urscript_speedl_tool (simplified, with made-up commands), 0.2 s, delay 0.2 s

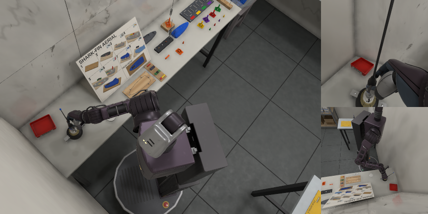R -297 1270 410, -35 87 -36, -71 0 70, 7, tips 14 25 104, 13 52 104, 5 37 53, -8 35 48, -18 35 43. Base. Camera 1389, 11 92 38, 99 -12 0

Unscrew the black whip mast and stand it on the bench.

speedl(in_tool([0.006, 0.001, -0.002, 0.35, 0.00, -0.63]), a=5)
rq_move(255)
set_thumb([0.000, 0.000, 0.000])
set_index([0.000, 0.000, 0.000])
set_middle([0.000, 0.000, 0.000])
set_ring([0.000, 0.000, 0.000])
set_little([0.000, 0.000, 0.000])
set_base([0.000, 0.000, 0.00])
